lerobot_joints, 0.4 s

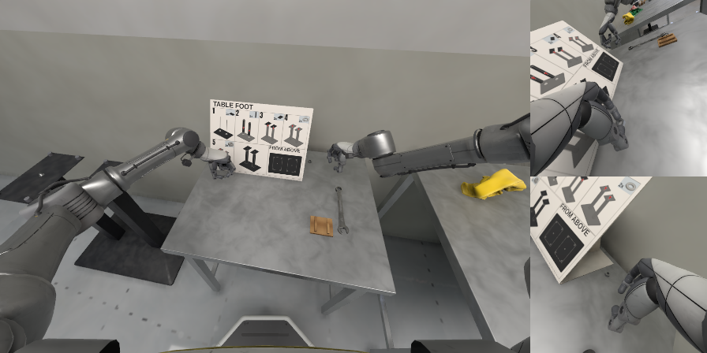R joints 80 61 -120 89 20 -9 99, 721 -285 817, 0 13 -99, 96 28 4, 14, tips 16 29 122, 18 72 123, 7 47 80, -11 43 71. L joints 47 43 -47 84 89 -61 -34, 675 168 796, -10 -8 -99, -34 94 -4, 4, tips 17 -36 121, 19 -64 123, 7 -49 67, -11 -47 60. Torso joints 706. Base. Head 0 48. Camera 134 -1 1403, 67 0 -75, 0 -100 0
{"right_j1.pos": 79.7, "right_j2.pos": 61.1, "right_j3.pos": -119.7, "right_j4.pos": 89.0, "right_j5.pos": 20.2, "right_j6.pos": -8.6, "right_j7.pos": 99.2, "right_grip.pos": 14, "right_thumb_x.pos": 16.2, "right_thumb_y.pos": 29.3, "right_thumb_z.pos": 122.1, "right_index_x.pos": 17.6, "right_index_y.pos": 72.4, "right_index_z.pos": 123.2, "right_middle_x.pos": 6.7, "right_middle_y.pos": 47.0, "right_middle_z.pos": 79.8, "right_ring_x.pos": -10.7, "right_ring_y.pos": 43.4, "right_ring_z.pos": 71.0, "left_j1.pos": 47.3, "left_j2.pos": 42.8, "left_j3.pos": -47.2, "left_j4.pos": 84.0, "left_j5.pos": 89.3, "left_j6.pos": -60.8, "left_j7.pos": -34.2, "left_grip.pos": 4, "left_thumb_x.pos": 17.4, "left_thumb_y.pos": -36.1, "left_thumb_z.pos": 121.5, "left_index_x.pos": 18.6, "left_index_y.pos": -64.1, "left_index_z.pos": 123.2, "left_middle_x.pos": 7.3, "left_middle_y.pos": -48.8, "left_middle_z.pos": 67.3, "left_ring_x.pos": -10.8, "left_ring_y.pos": -46.6, "left_ring_z.pos": 59.7, "t1.pos": 706.4, "forward.pos": 0.0, "left.pos": 0.0, "turn_left.pos": 0.0, "pan.pos": 0.1, "tilt.pos": 47.9}

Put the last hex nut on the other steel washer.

{"right_j1.pos": 80.8, "right_j2.pos": 46.2, "right_j3.pos": -127.1, "right_j4.pos": 67.4, "right_j5.pos": 26.5, "right_j6.pos": 8.6, "right_j7.pos": 94.5, "right_grip.pos": 13, "right_thumb_x.pos": 16.2, "right_thumb_y.pos": 29.5, "right_thumb_z.pos": 122.0, "right_index_x.pos": 17.6, "right_index_y.pos": 71.5, "right_index_z.pos": 123.3, "right_middle_x.pos": 6.7, "right_middle_y.pos": 47.5, "right_middle_z.pos": 80.0, "right_ring_x.pos": -10.8, "right_ring_y.pos": 43.4, "right_ring_z.pos": 71.1, "left_j1.pos": 47.3, "left_j2.pos": 42.9, "left_j3.pos": -47.2, "left_j4.pos": 84.1, "left_j5.pos": 89.3, "left_j6.pos": -60.8, "left_j7.pos": -34.2, "left_grip.pos": 1, "left_thumb_x.pos": 17.3, "left_thumb_y.pos": -45.0, "left_thumb_z.pos": 118.4, "left_index_x.pos": 19.8, "left_index_y.pos": -55.9, "left_index_z.pos": 119.2, "left_middle_x.pos": 7.3, "left_middle_y.pos": -48.8, "left_middle_z.pos": 67.2, "left_ring_x.pos": -10.8, "left_ring_y.pos": -46.6, "left_ring_z.pos": 59.6, "t1.pos": 706.3, "forward.pos": 0.1, "left.pos": 0.1, "turn_left.pos": 0.0, "pan.pos": -0.1, "tilt.pos": 47.9}
